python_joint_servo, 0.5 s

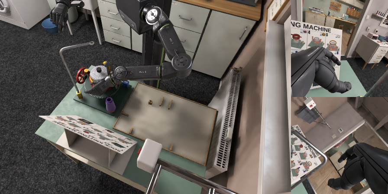R joints 82 30 -60 114 54 -56 26, 525 50 454, 46 35 -82, 43 72 55, 29, tips 13 11 105, 13 68 106, 5 37 62, -8 33 55, -18 33 50. L joints 48 77 -69 120 12 -27 136, 540 251 231, 44 -72 -54, -86 -50 -3, 30, tips 13 -10 105, 13 -69 105, 6 -37 62, -8 -34 55, -18 -32 50. Torso joints 712. Base. Camera 644 853 981, -35 -43 -83, -81 59 4
right.servo_j([1.432, 0.530, -1.051, 1.988, 0.946, -0.978, 0.460])
right.gripper.move(0.029)
right.move_thumb(0.013, 0.011, 0.105)
right.move_index(0.013, 0.068, 0.106)
right.move_middle(0.005, 0.037, 0.062)
right.move_ring(-0.008, 0.033, 0.055)
right.move_little(-0.018, 0.033, 0.050)
left.servo_j([0.839, 1.349, -1.198, 2.087, 0.211, -0.467, 2.371])
left.gripper.move(0.030)
left.move_thumb(0.013, -0.010, 0.105)
left.move_index(0.013, -0.069, 0.105)
left.move_middle(0.006, -0.037, 0.062)
left.move_ring(-0.008, -0.034, 0.055)
left.move_little(-0.018, -0.032, 0.050)
torso.move(0.712)
base.move(0.000, 0.000, 0.000)

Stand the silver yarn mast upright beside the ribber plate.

right.servo_j([1.429, 0.678, -1.025, 2.069, 1.051, -0.947, 0.417])
right.gripper.move(0.028)
right.move_thumb(0.012, 0.012, 0.105)
right.move_index(0.013, 0.067, 0.105)
right.move_little(-0.017, 0.033, 0.050)
left.servo_j([0.759, 1.476, -1.125, 2.295, 0.123, -0.866, 2.649])
left.move_index(0.013, -0.068, 0.105)
left.move_little(-0.017, -0.033, 0.050)
torso.move(0.710)
